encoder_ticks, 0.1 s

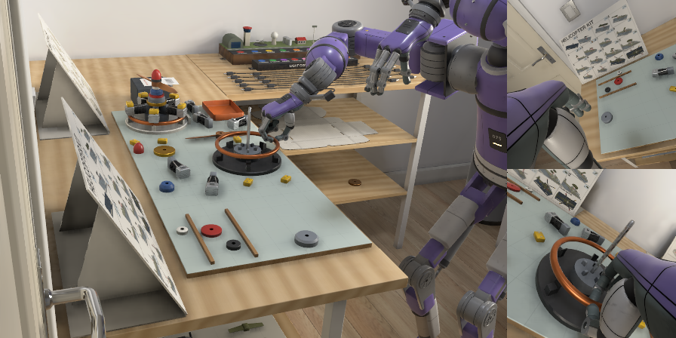R joints 109 90 -85 125 43 -57 70, 498 -380 51, 15 0 -99, 94 -31 15, 0, tips 17 37 105, 19 55 108, 7 45 63, -10 43 56. L joints 154 17 -81 100 85 -98 82, 483 -38 311, 0 0 -100, -100 0 0, 96, tips 15 12 123, 21 -106 124, 4 -106 125, -13 -107 122. Torso joints 309. Base. Camera 1491 741 675, -58 -70 -43, -78 62 6
3291,3068,1083,3470,2540,1398,2844,0,17,37,105,19,55,108,7,45,63,-10,43,56,3805,2240,1130,3185,3014,929,2983,96,15,12,123,21,-106,124,4,-106,125,-13,-107,122,309,0,0,2048

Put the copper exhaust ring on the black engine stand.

3291,3067,1082,3468,2543,1397,2842,0,21,53,97,23,37,94,7,45,62,-10,43,56,3805,2240,1130,3185,3014,929,2983,96,15,12,123,21,-106,124,4,-106,125,-13,-107,122,309,0,0,2048
